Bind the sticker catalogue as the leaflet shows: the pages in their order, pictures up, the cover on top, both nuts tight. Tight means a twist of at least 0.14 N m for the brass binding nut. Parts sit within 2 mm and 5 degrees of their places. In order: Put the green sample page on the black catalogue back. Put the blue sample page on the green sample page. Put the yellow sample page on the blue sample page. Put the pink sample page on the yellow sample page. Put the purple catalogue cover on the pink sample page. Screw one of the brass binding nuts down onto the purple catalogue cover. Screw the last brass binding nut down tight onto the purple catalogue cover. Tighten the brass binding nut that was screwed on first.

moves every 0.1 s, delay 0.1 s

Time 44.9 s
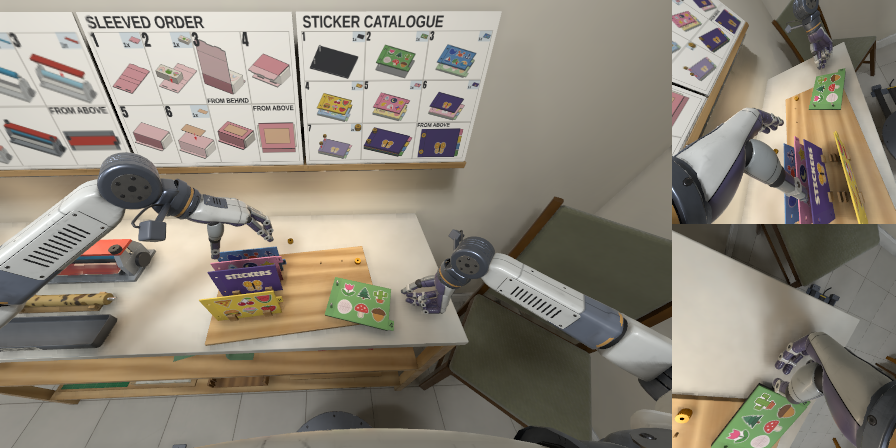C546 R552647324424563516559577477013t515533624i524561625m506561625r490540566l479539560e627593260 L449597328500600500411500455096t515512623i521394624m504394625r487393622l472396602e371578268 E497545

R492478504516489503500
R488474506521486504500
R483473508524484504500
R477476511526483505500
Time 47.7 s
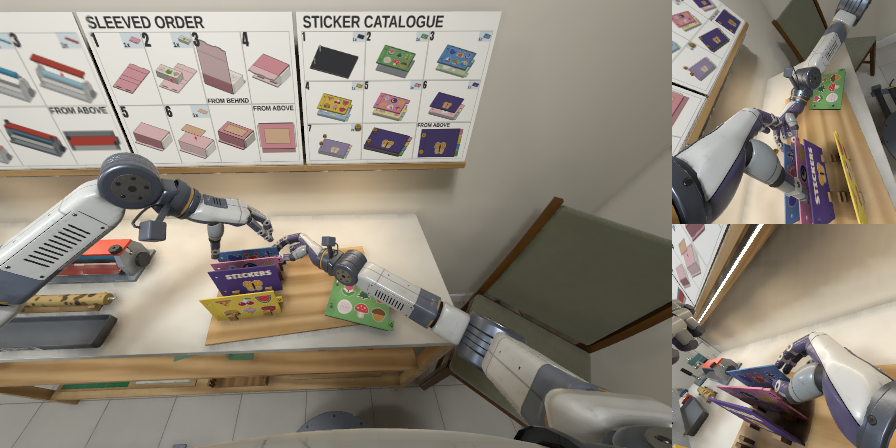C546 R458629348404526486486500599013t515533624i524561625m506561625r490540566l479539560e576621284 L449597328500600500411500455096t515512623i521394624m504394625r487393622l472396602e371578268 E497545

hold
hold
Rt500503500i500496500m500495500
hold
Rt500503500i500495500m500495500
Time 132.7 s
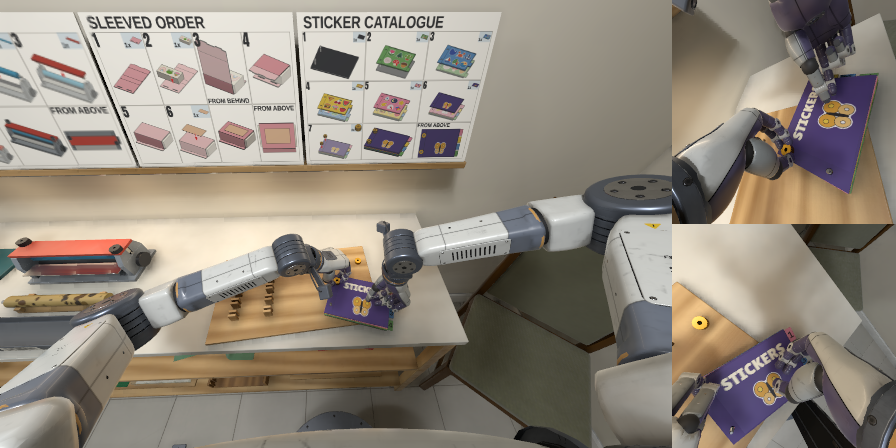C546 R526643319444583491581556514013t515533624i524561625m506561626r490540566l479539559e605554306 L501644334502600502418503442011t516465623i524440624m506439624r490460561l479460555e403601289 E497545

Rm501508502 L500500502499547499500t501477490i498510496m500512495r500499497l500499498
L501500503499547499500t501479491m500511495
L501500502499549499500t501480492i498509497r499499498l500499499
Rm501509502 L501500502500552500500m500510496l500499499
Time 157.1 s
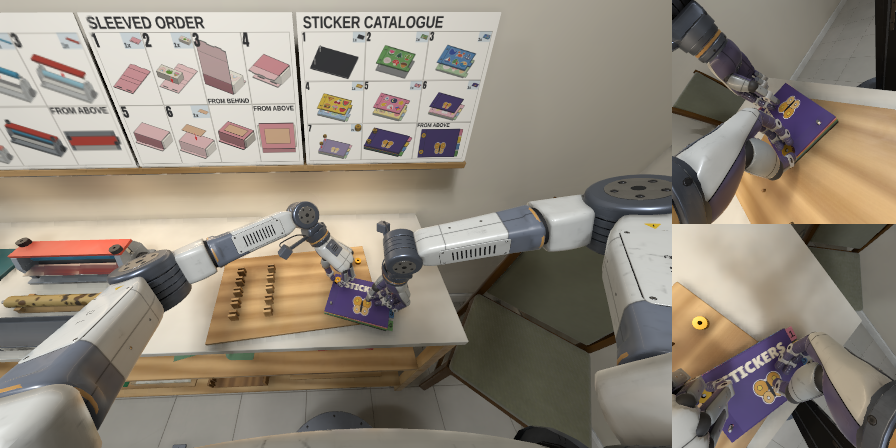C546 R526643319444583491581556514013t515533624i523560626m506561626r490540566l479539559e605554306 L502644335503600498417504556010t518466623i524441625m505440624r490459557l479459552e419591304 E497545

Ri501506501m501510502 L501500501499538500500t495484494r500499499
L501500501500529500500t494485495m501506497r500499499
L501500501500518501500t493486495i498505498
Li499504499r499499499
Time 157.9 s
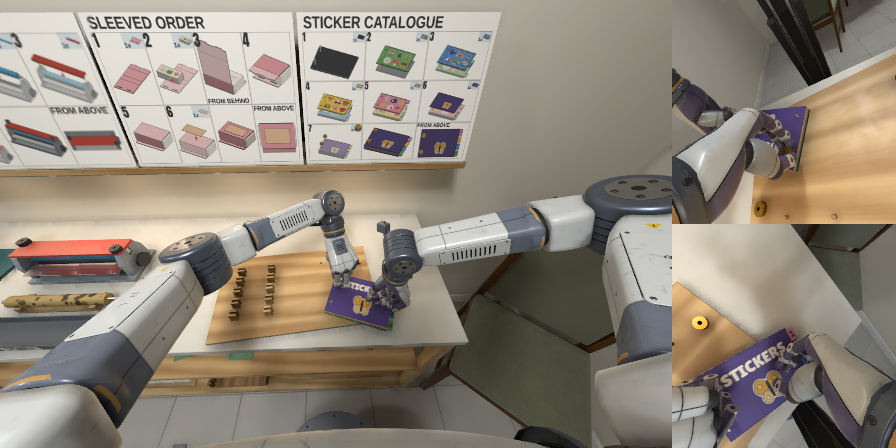C546 R526643319444583491581556514013t515533624i524561625m506561626r490540566l479539559e605554306 L502644335501600496464504593009t519466623i523443624m506439625r490457556l478458551e437587309 E497545

Ri501505501 L502501501500510500500
L502501502500528500500e529488507
L503501502500541500500t490486495m500508497
L504500502500545500500t491485494m499509496e541479507
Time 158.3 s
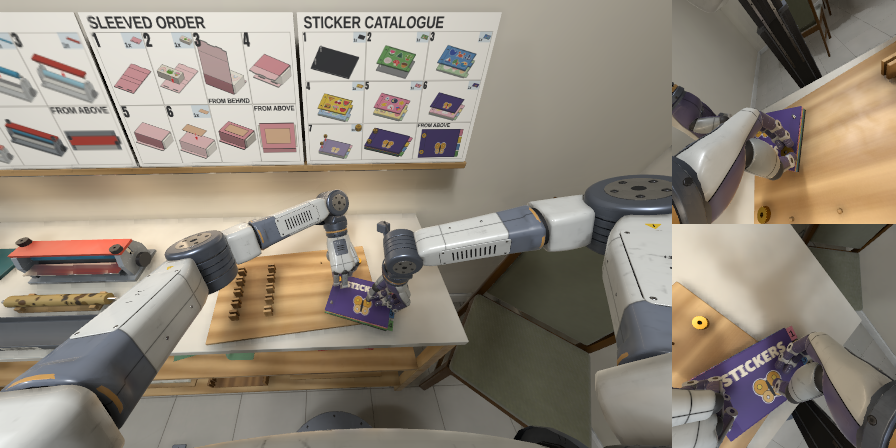C546 R527643319445583491582556514013t515533624i524561625m506561625r490540566l479539559e606554306 L502644335501600496481504598009t518466623i523444624m507439625r489457556l478458551e442585311 E497545

L505500501500536500500t491486495i499504499e532482505
Rm501508503 L504500500500519500500t499484495i499504499
Lt499486495
Ri500504501 Lm500509497
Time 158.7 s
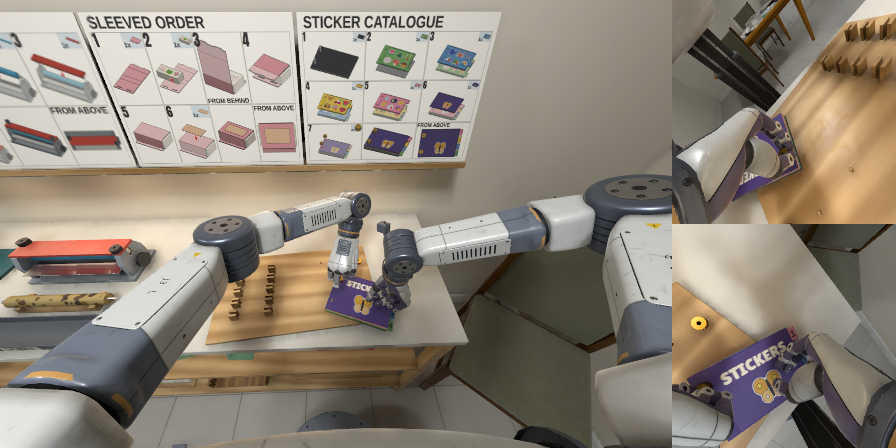C546 R527643319445583491582556514013t515533624i524561625m506561625r490540566l479539559e605554306 L501644336499600496527504596003t519463623i522449623m506439625r489457556l478458551e453579312 E497545

L504501499t496492497i500501500m500507498
Rm501507503 Lt496494498
R499503500 L504501500500498500500t495500500i501497501m500502499r500501502l500500501
R500500500 L503500500500497500500t494509501i501489501m500494500r500502506l500501503
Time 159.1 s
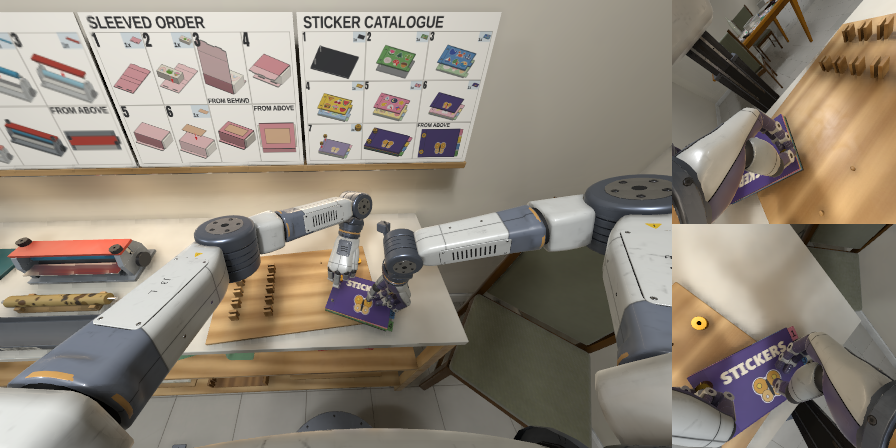C546 R527643319445583491582556514013t515533624i524561625m506561625r490540566l479539559e605554306 L502644336499600496528504596000t521459622i522447624m506441625r489457556l478458551e453579312 E497545

R502492500 L503499499500499500500t494516502i501488501m500489501r501503507l501503506
R507486501i501501501m501505502 L502495498500502500500t494516501i501485501m500489501r500501507l501502507
R521486503i500498500m500499499 L502487497500500500500t495513501
R534492504i500496499m499494497 L502481496500495500500t496508500r500499503
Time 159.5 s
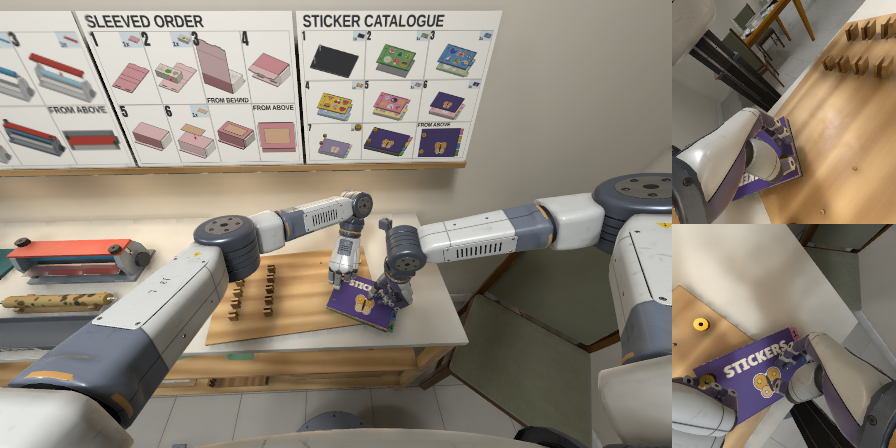C546 R528639318444582490581557514018t515533624i524565626m507568628r490540566l479539559e607553304 L502643335499600496527505596025t517473624i523435625m506432625r490460563l479461557e453579312 E497545

R541496505m499494497e531493472 L503483492500486501500t499501500r500500502l500500501e484490504
R541498505 L504488489500477501500t501498500e476492503
R536498505m500498500 L505494493500472500500e475498501
R531498504m500499500 L505497500500470499500
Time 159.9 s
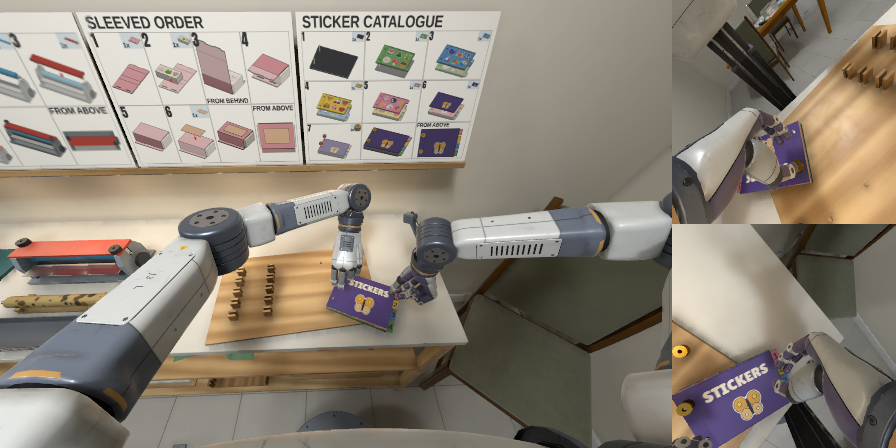C546 R543637321443582490581557514014t515533624i524561625m506562625r490540566l479539559e619550293 L503636332499600496509504599034t514479624i524429625m506430625r490460566l478461559e446575314 E497545

R523499504 L505499505500470500500
R516500503 L506500509500469500500
R508500501 L506501510500470500500
L505501510500470499500
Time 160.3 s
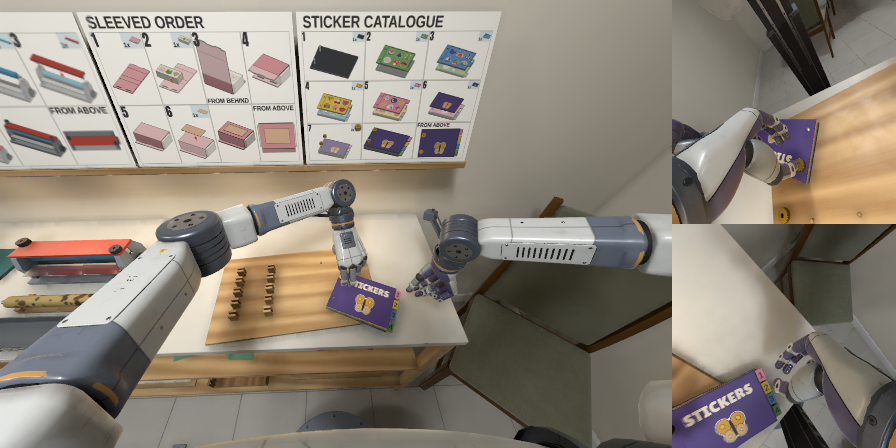C546 R554636322443582490581558514013t515533624i524561625m506561625r490540566l479539559e626550285 L506635334500600496466504594033t515477624i524429625m506430625r490460566l478461559e438577313 E497545

L505501509500470499500
L505500510500470500500
L506500510500470500500
L506500510501470500500
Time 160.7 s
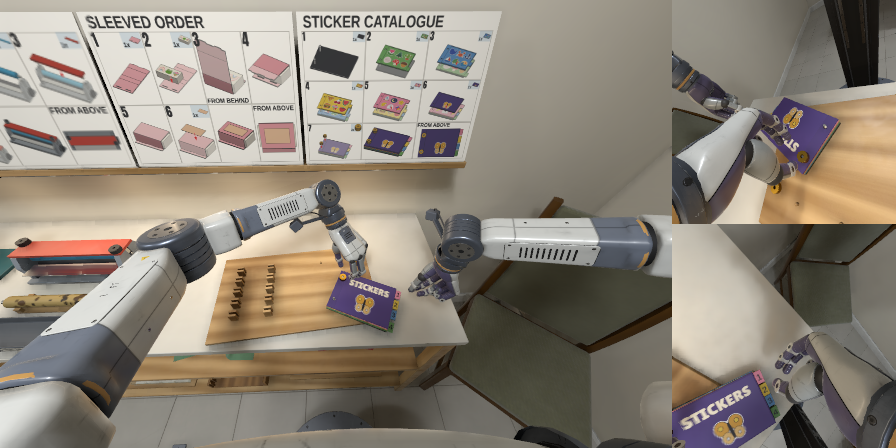C546 R554636322443582490581557514013t515533624i524561625m506561625r490540566l479539559e626550284 L509635338502600496429504571033t515477624i524429625m506430625r490460566l478461559e430580311 E497545

L506500510501470500500
L506500511501470499500e482499496
L506500511500470499500e484496497
L506500511500470500500
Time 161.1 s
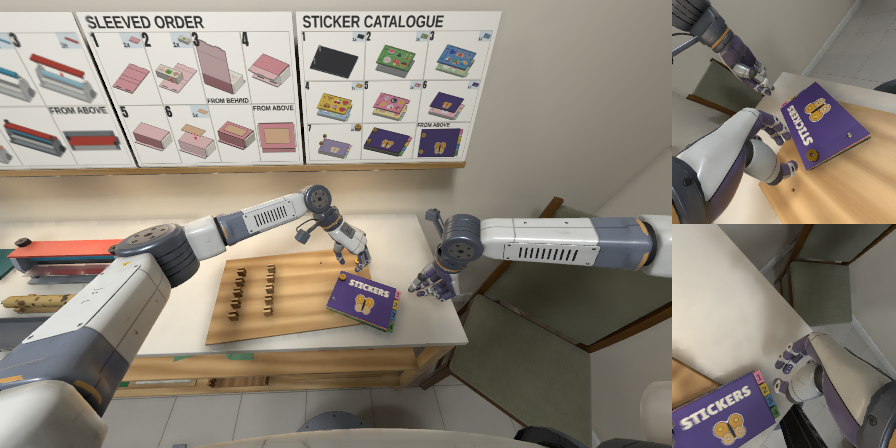C546 R554636322443582490581557514013t515533624i524561625m506561625r490540566l479539559e626550284 L511635343503600498406503533033t515477624i524429625m506430625r490460566l478461559e422581309 E497545

L507500512500470500500
L507501511500470500500
L506500511501469500500
L506500511501469500500
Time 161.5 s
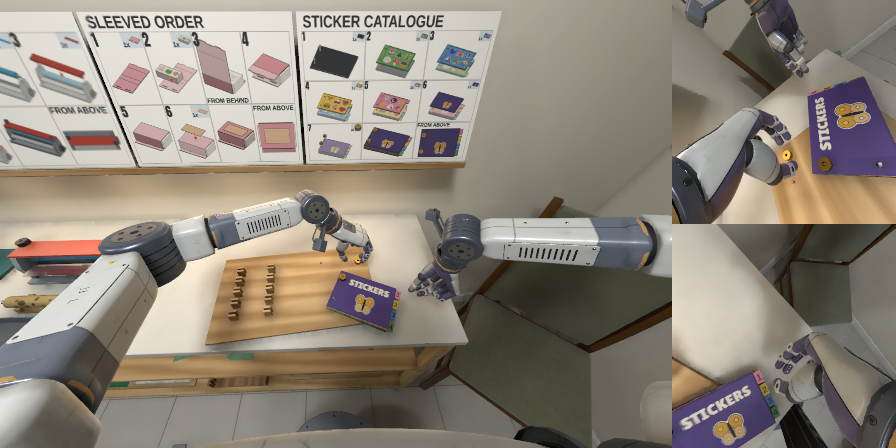C546 R554636322443582490581557514013t515533624i524561625m506561625r490540566l479539559e626550284 L514635348503600500401503491033t515477624i524429625m506430625r490460566l478461559e418579308 E497545

L507500512500469500500
L507501511500470499500
L506506510501474500500
L505511508500478500500
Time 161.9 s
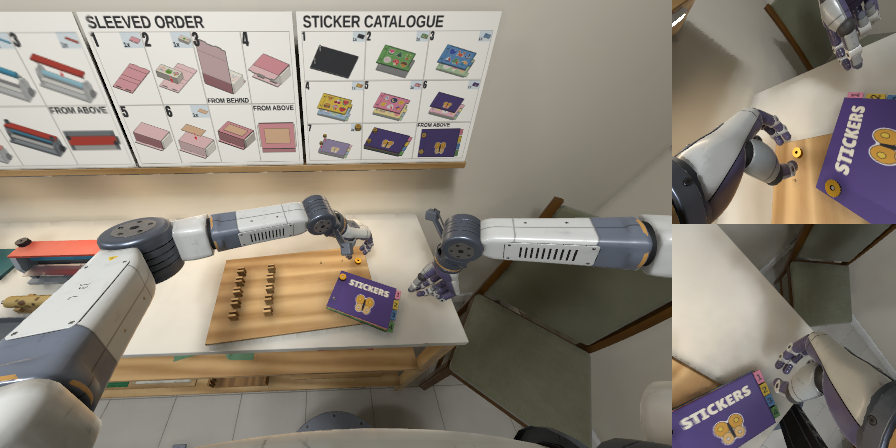C546 R554636322444582490581557514013t515533624i524561625m506561625r490540566l479539559e626550284 L517635352503600501414503449033t515477624i524429625m506430625r490460566l478461559e418577309 E497545

L504513505500483500500
L502512503501488500500
L502508501501494500500
L501503501500498500500
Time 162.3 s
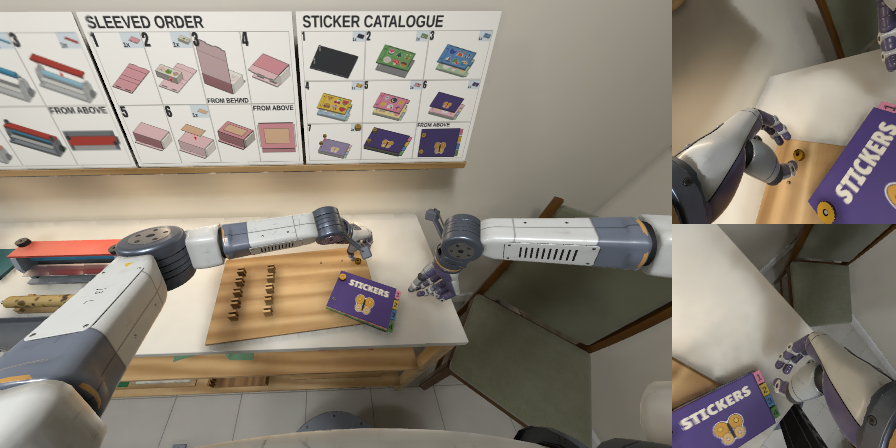C546 R554636322444582490581557514013t515533624i524561625m506561625r490540566l479539559e626550284 L518640355503600503430504429033t515477624i524429625m506430625r490460566l478461559e422582308 E497545

L500501500
hold
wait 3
R501500501 L499500499
hold
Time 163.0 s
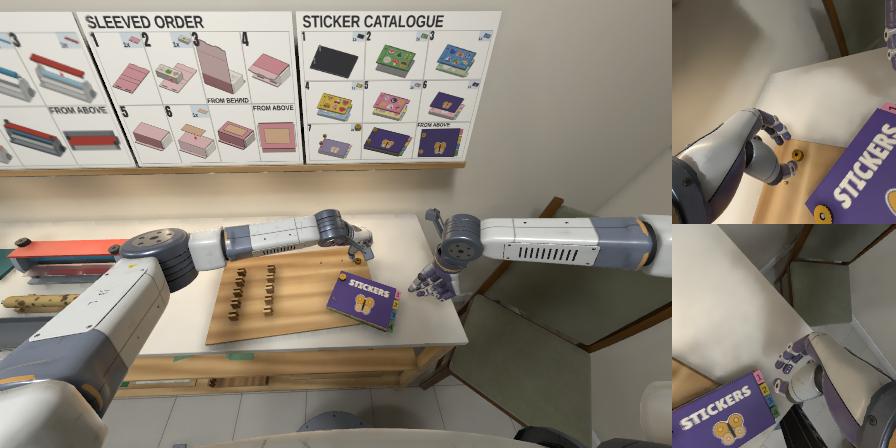C546 R554636322444582490581557514013t515533624i524561625m506561625r490540566l479539559e626550284 L519641355503600503431504427033t515477624i524429625m506430625r490460566l478461559e423583308 E497545

hold
hold
Le501505498
Le502518493
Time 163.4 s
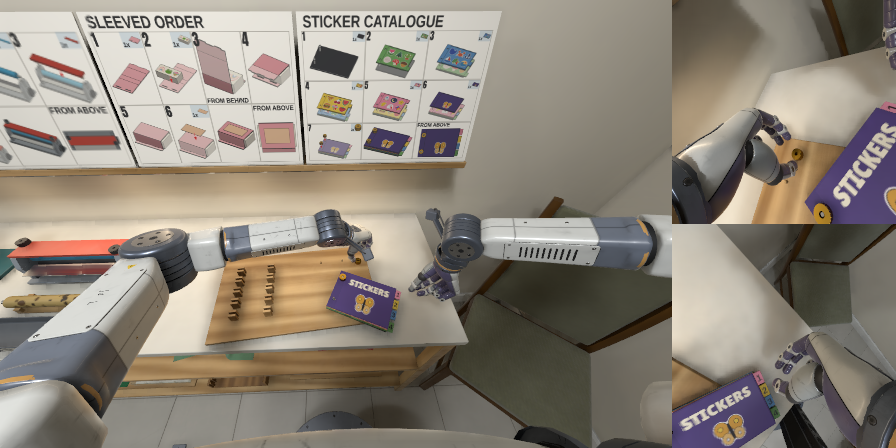C546 R554636322443582490581557514013t515533624i524561625m506561625r490540566l479539559e626550284 L518641355503600503431504427033t515477624i524429625m506430625r490460566l478461559e422583308 E497545

Le504530487
Le506535484
L500500500e509534483
Le512533482
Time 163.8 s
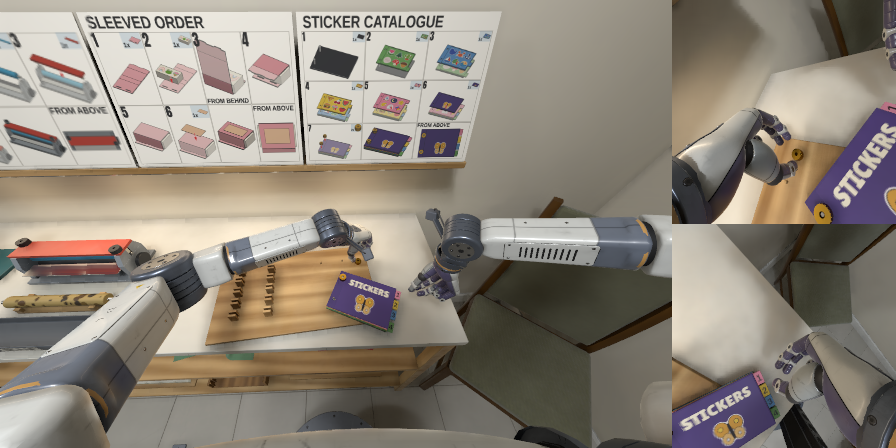C546 R554636322444582490581557514013t515533624i524561625m506561625r490540566l479539559e626550284 L518641355503600502431504427033t515477624i524429625m506430625r490460566l478461559e424594304 E497545

Le514531481
Le516530481
Le519528481
Le518523483
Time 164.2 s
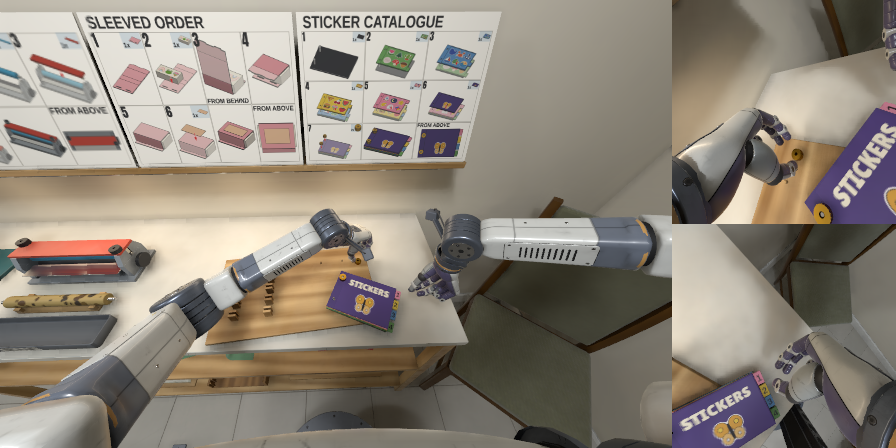C546 R554636322444582490581557514013t515533624i524561625m506561625r490540566l479539559e626550284 L518641355503600502431504427033t515477624i524429625m506430625r490460566l478461559e429607296 E497545

hold
hold
hold
L500506500
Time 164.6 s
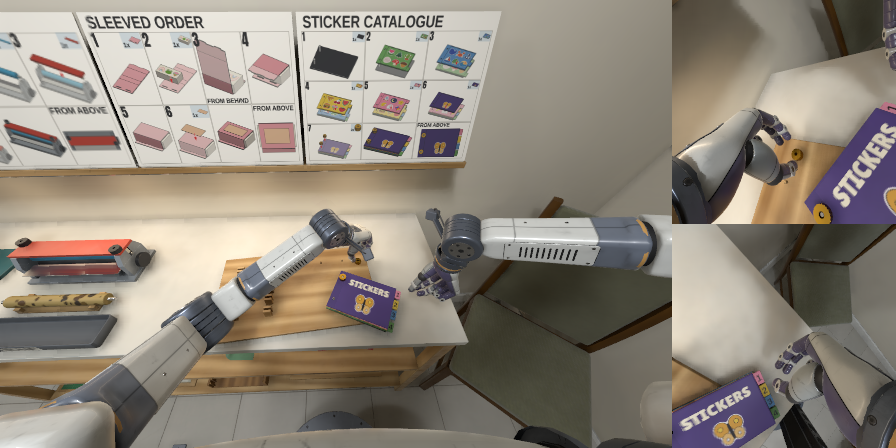C546 R554636322443582490581557514013t515533624i524561625m506561625r490540566l479539559e626550284 L518641355503600503431504427033t515477624i524429625m506430625r490460566l478461559e434613291 E497545

L500512500
L500517500
L500518501
L500514500
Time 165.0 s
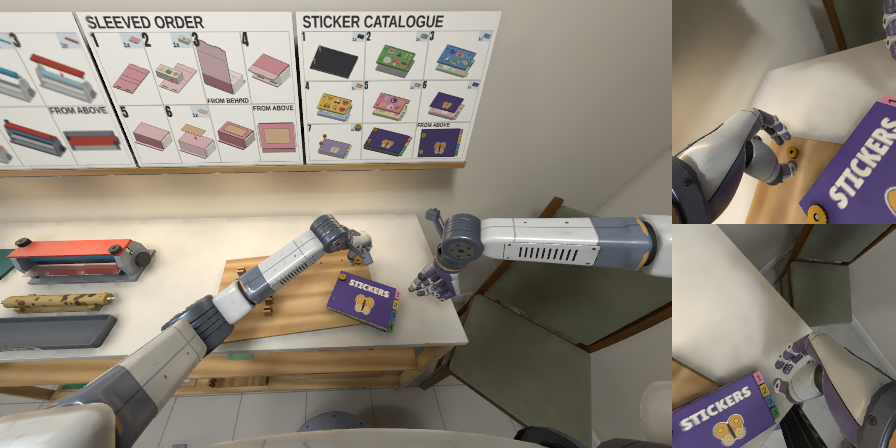C546 R554636322444582490581557514013t515533624i524561625m506561625r490540566l479539559e626550284 L518646355502600503431504427033t515477624i524429625m506430625r490460566l478461559e434614290 E497545

L500509500
hold
Lt500499500
hold
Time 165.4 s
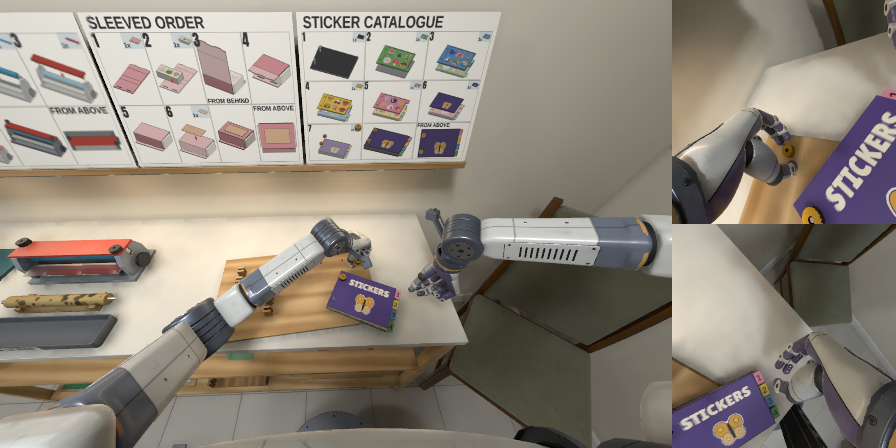C546 R554636322444582490581557514013t515533624i524561625m506561625r490540566l479539559e626550284 L518649355502600503431504427033t515477624i524429625m506430625r490460566l478461559e434615289 E497545

hold
Lt500489500i500511500m500510500
Lt500493499i499503500m500504499r500500499
L500503500t502480495i499508498m500509497r500500497l501500498
Lt503468488i498513495m499514494
Lt503469488i498515495m499515494r500500497l501499497
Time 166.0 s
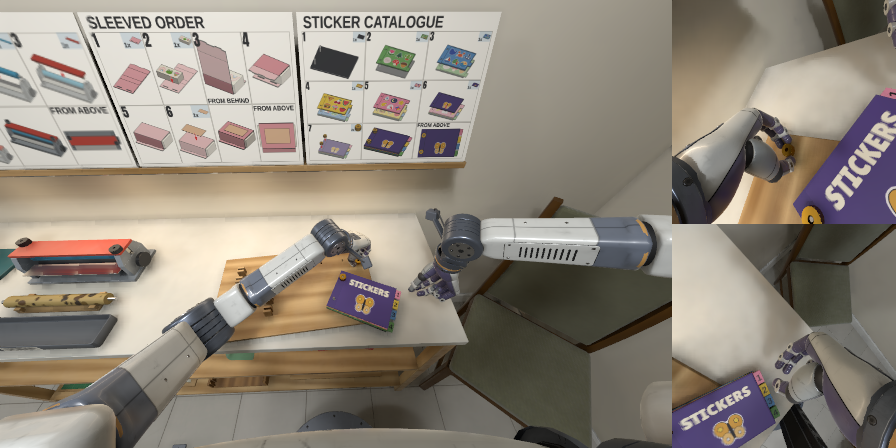C546 R555636322444582490581557514013t515533624i524561625m506561625r490540566l479539559e626550284 L518649355502600503431504427020t515470624i523435625m506436624r490460565l479461559e434615289 E497545

R500500500 Lt502476490i498515495r500500497
Ll501500498
Lr500500497l500500498
Ll500500498
Lr500499497l500500498
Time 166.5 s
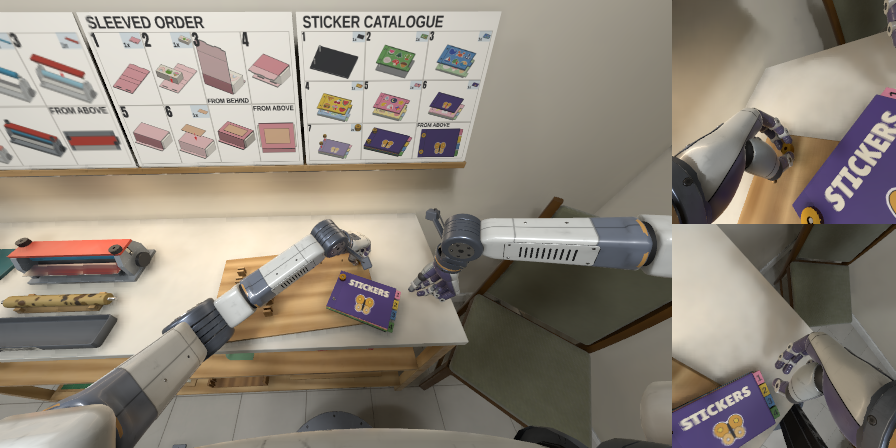C546 R554636322444582490581557514013t515533624i524561625m506561625r490540566l479539559e626550284 L518649355503600503431504427010t516463622i524438624m505439624r490460561l479460556e434615289 E497545

L500500500
L500498500r500499497l500499498
L500495500
L500491501
L499485500t501478491r500499499l500499499
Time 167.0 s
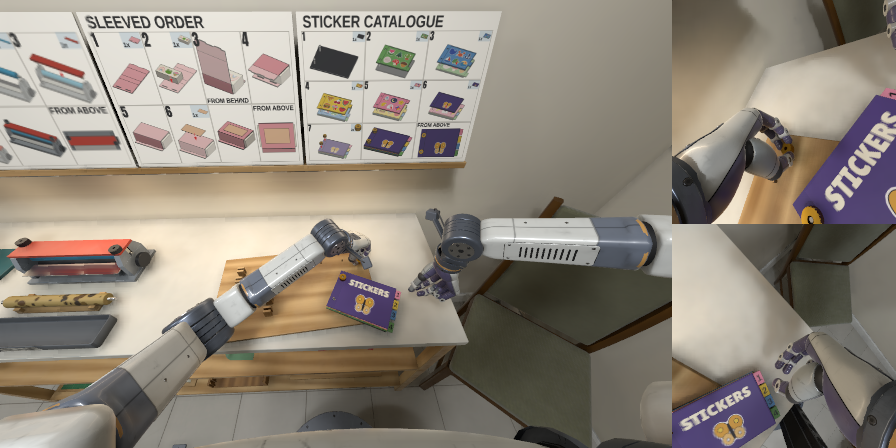C546 R554636322444582490581557514013t515533624i524561625m506561625r490540566l479539559e626550284 L518648355502600503431504427010t516463622i524438624m505439624r490459557l478459552e434615289 E497545

L499476498500499500500
L494473489500494500500
L487474475500486500500t501479491i498513496r499499499
L481482463500480500500
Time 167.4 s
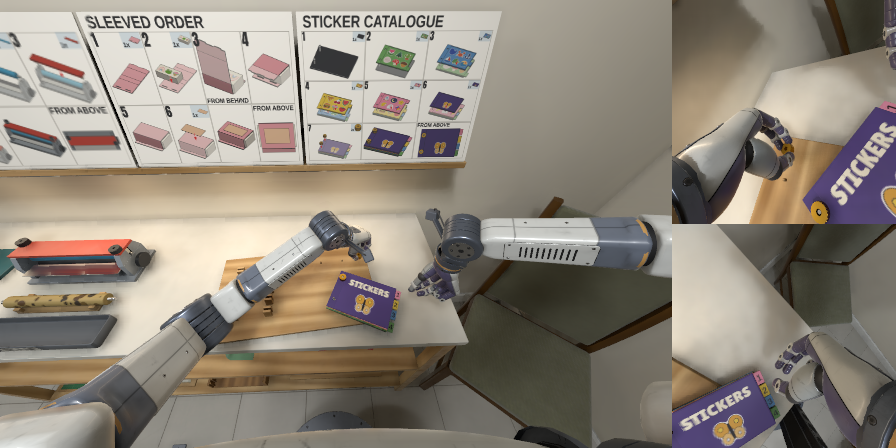C546 R554636322443582490581557514013t515533624i524561625m506561625r490540566l479539559e626550284 L517640353503600503434504425010t516464623i524438624m505439624r490458556l478458551e433614290 E497545

L478491457500476500500
L476498455500474501500t500480492i498512496m501511495r500499500
L476500455499474501500t500481492i498511496
L477502458499476501500t500482492m501510495
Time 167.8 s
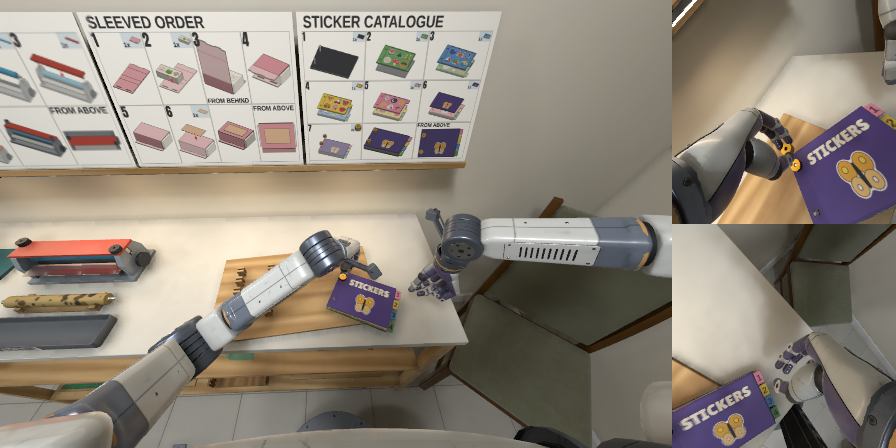C546 R554636322443582490581557514013t515533624i524561625m506561625r490540566l479539559e626550284 L508635336502600504462505408010t516464623i524438625m505439624r490457556l478458551e428621280 E497545

L480505464499479501500t500482493m500510496
L486509474500484501500t500483493i498510497
L493513486500491501500t500482493
L497512494
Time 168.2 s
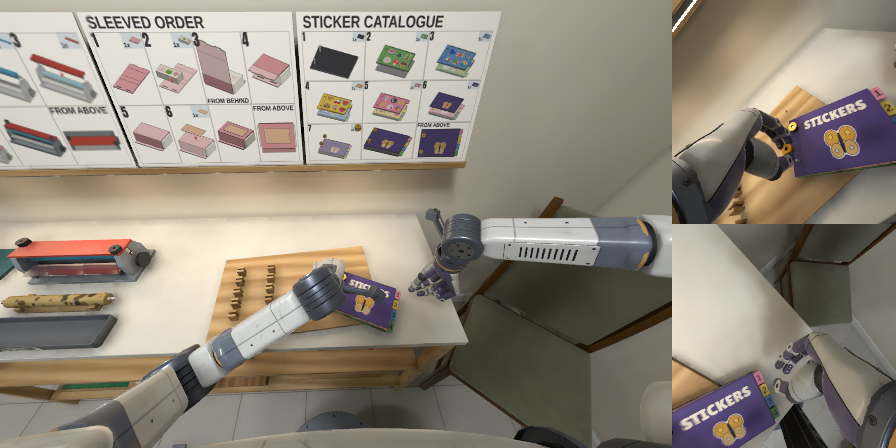C546 R554636322443582490581557514013t515533624i524561625m506561625r490540566l479539559e626550284 L500636322501600504491504401011t516464623i524438625m506439624r490457556l478458551e428627270 E497545

L499506499499499500500i498510496
L500502500
hold
hold
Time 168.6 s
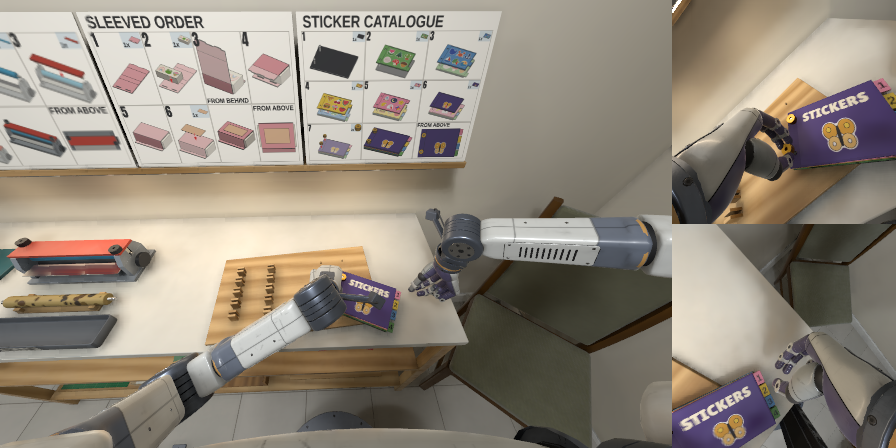C546 R554636322443582490581557514013t515533624i524561625m506561625r490540566l479539559e626550284 L499640320500600504494504400011t515465623i524438624m506439624r490457556l478458551e427628267 E497545

L501502500
L501505500t501481493m499511495
L500507499
L500508499
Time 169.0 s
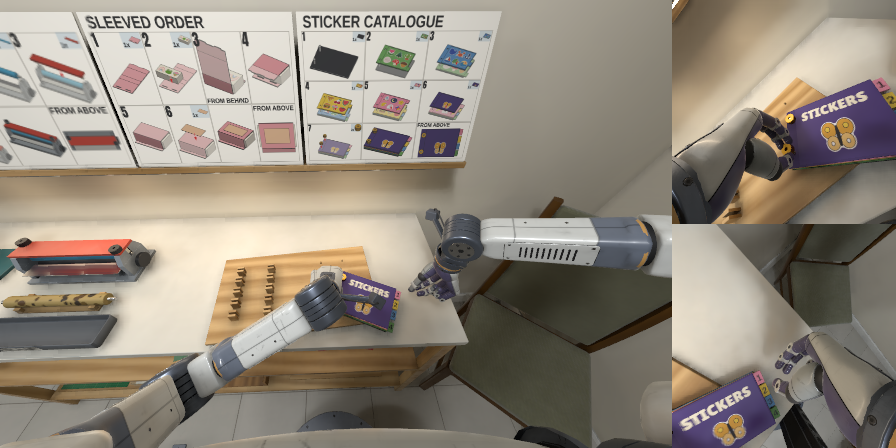C546 R554636322444582490581557514013t515533624i524561625m506561625r490540566l479539559e626550284 L499640320500600504494504400011t515465623i524438624m506439624r490457556l478458551e427629267 E497545

L500507500
L500506500
L500505500
hold
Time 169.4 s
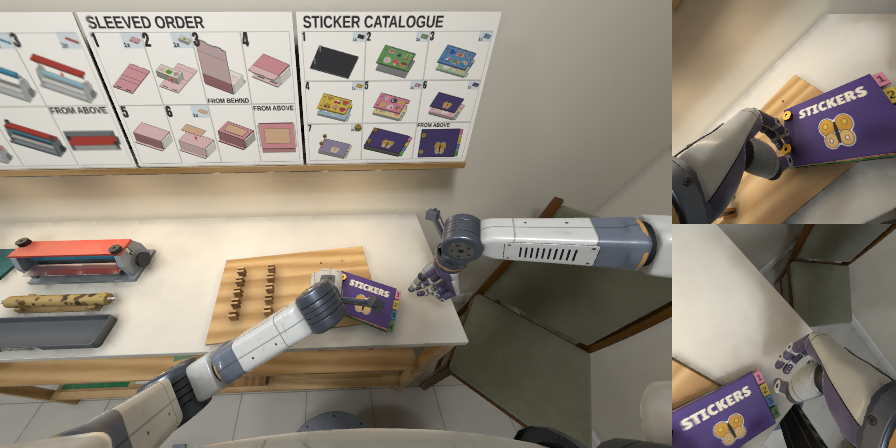C546 R554636322444582490581557514013t515533624i524561625m506561625r490540566l479539559e626550284 L499643320500600503494503400011t515465623i524438624m505439624r490457556l478458551e426629266 E497545

hold
L500501500500507500500t501478490i498511496m500512494
L500501500500517500500t501477490i498512496e479492505
L499501500500533500500
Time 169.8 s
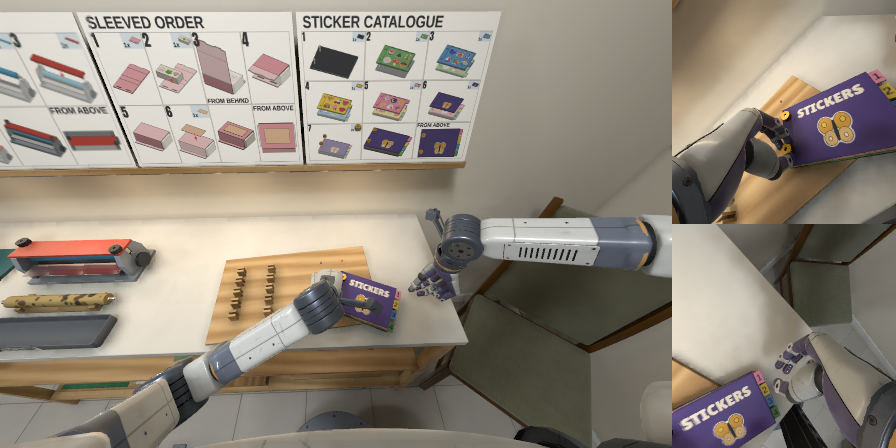C546 R554636322443582490581557514013t515533624i524561625m506561625r490540566l479539559e626550284 L499644320500600504487504401010t515464623i524439624m505439624r490457556l478458551e425629266 E497545

L499501501500547500500m501513494
L499501501500554500500t501477490
L499501501499555499500
L499501501499555499500t501477490m500512494
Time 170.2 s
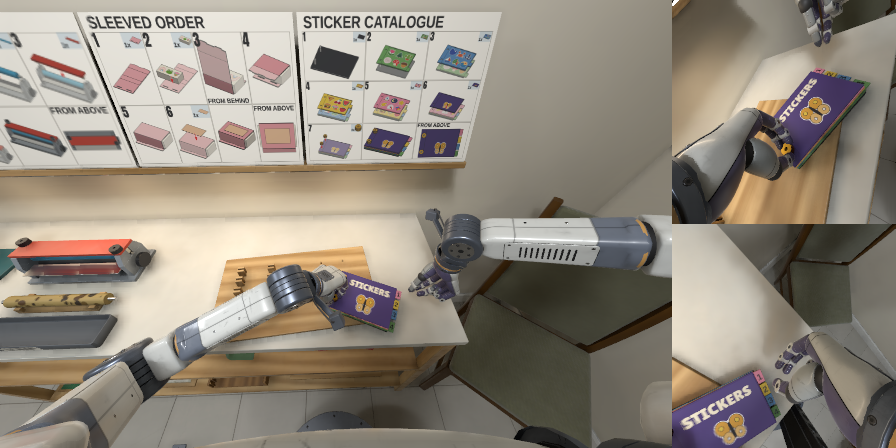C546 R555636322444582490581557514013t515533624i524561625m506561625r490540566l479539559e626550284 L499644320501600503428503430010t515464623i524439624m506439624r490457556l478458551e408619271 E497545

L499501501499554499500t501478491i497511496
L499501501499553499500
L499501501499554499500t501480491
L500501501499555500500
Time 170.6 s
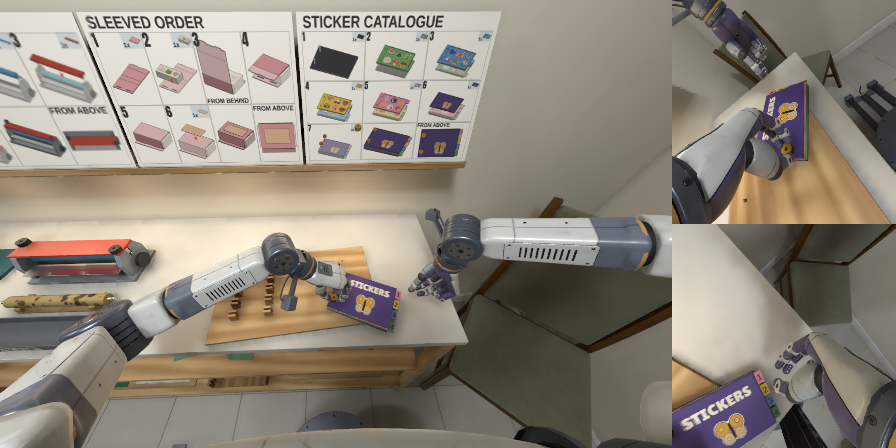C546 R554636322444582490581557514013t515533624i524561625m506561625r490540566l479539559e626550284 L498644321503600500400503500011t515464623i524439624m506438624r490457556l478458551e401605284 E497545

L500501501499555500500
L500501501499556500500t502478491
L500501501499556500500t502477490i497512496m499513494
L501501501500557500500
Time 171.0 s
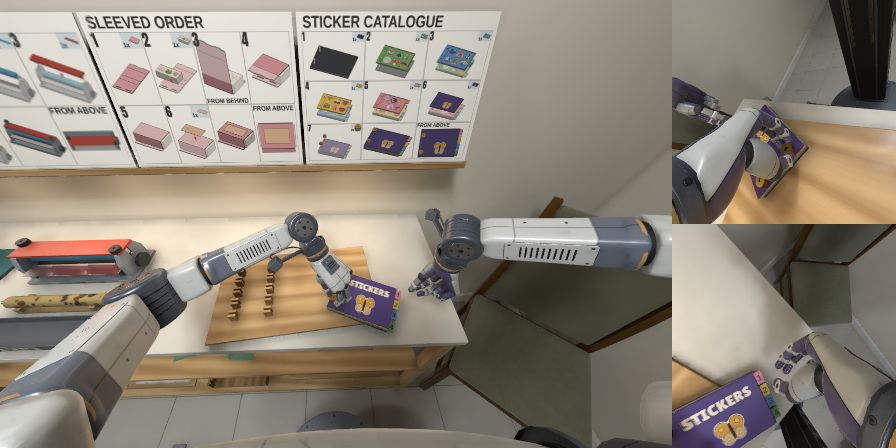C546 R554636322444582490581557514013t515533624i524561625m506561625r490540566l479539559e626550284 L499644321503600497430504572011t516464623i524439624m506439624r490457556l478458551e413599297 E497545

L501501501500556500500t502476490e547475527
L501500500500548501500t501477490i498513495e539468525
L501500500500539501500e531469520
L500500500500523501500
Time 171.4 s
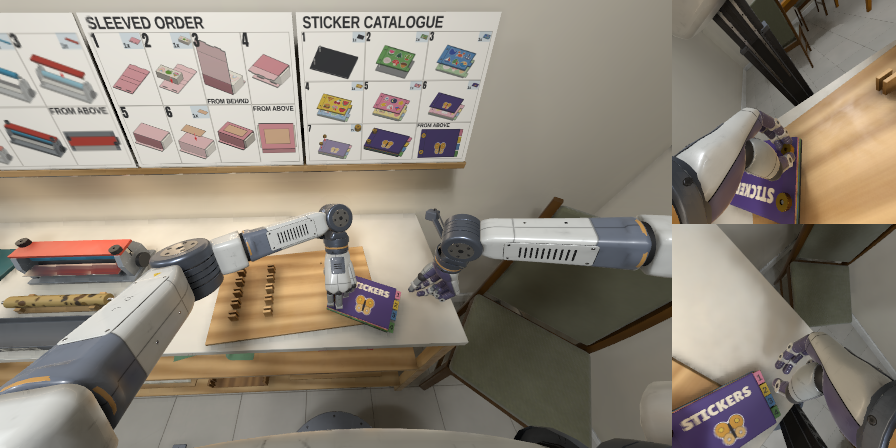C546 R554636322444582490581557514013t515533624i524561625m506561625r490540566l479539559e626550284 L499644321500600496497504600011t516464623i523438625m505439624r490457556l478458551e432589307 E497545

L500500500500509501500
L500500500500502500500
hold
hold
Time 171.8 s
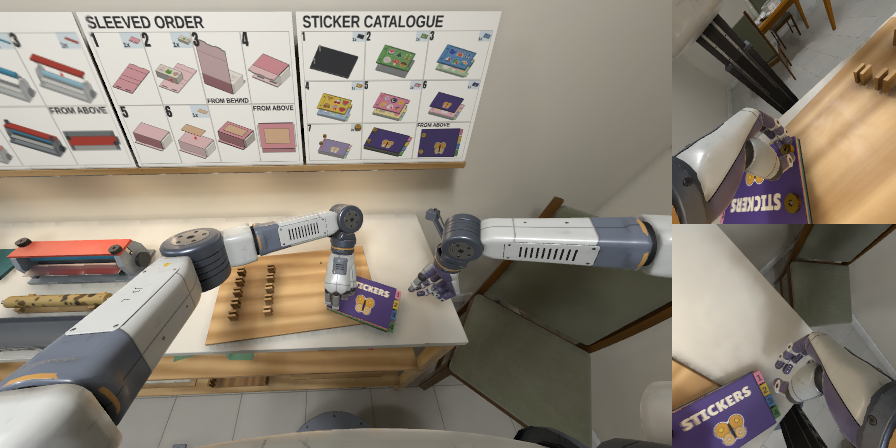C546 R554636322444582490581557514013t515533624i524561625m506561625r490540566l479539559e626550284 L499644321499600496512504599010t516464623i523438624m505439624r490457556l478458551e437585310 E497545

R494501498 L500500500500498500500t500486495i499508498m500508497
R487501497 L500500500500497500500t500498499i500501499m500501499
R479502495 L500501500500496500500t500502500i500498500m500498500
R474502494 L500501500500495500500t500504500i500496500m500496500
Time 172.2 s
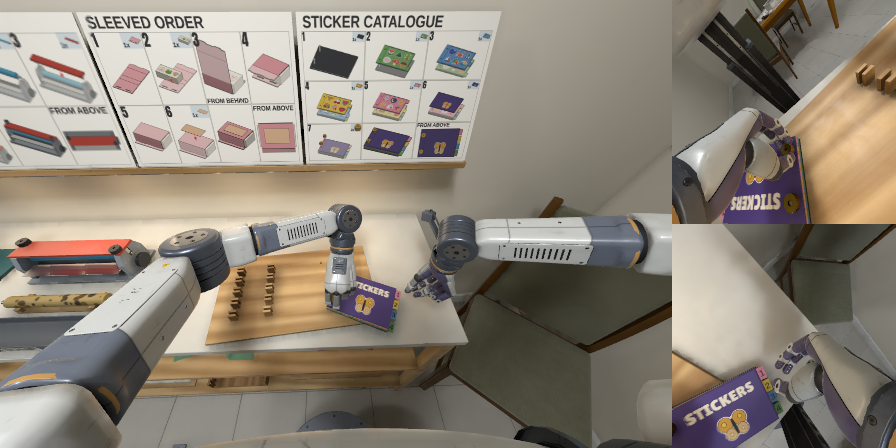C546 R552636322443582490581557514013t515533624i524561625m506561625r490540566l479539559e625550286 L499644321500600496510504599011t516465623i523438625m505439624r490457556l478458551e436585310 E497545

R471503492e481500522 L500499499500490500500
R469503492 L499498499500482500500e484500498
R467502492 L499499500500467500500t500502500r500501501l500501501
R467503492 L498499500501453500500t500502500i500501500r500501502
